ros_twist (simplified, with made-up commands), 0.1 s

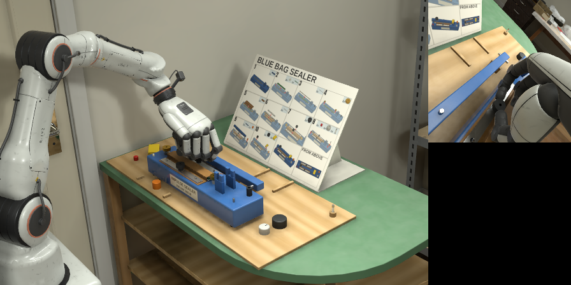R 610 99 80, 0 -1 -100, 26 -96 1, 6, tips 18 47 154, 31 86 157, 9 63 99, -14 58 88, -31 58 79. Base. Camera -321 -1293 960, 52 73 -44, 80 -60 -5

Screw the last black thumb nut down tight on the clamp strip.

twist: {linear: {x: 0.000, y: 0.000, z: 0.000}, angular: {x: 0.00, y: 0.00, z: 0.00}}
gripper: {position: 0.000}
thumb: {thumb_x: 0.000, thumb_y: 0.000, thumb_z: 0.000}
index: {index_x: -0.014, index_y: 0.001, index_z: 0.011}
middle: {middle_x: 0.000, middle_y: 0.000, middle_z: 0.000}
ring: {ring_x: 0.000, ring_y: 0.000, ring_z: 0.000}
little: {little_x: 0.000, little_y: 0.000, little_z: 0.000}
cmd_vel: {linear: {x: 0.000, y: 0.000}, angular: {z: 0.00}}
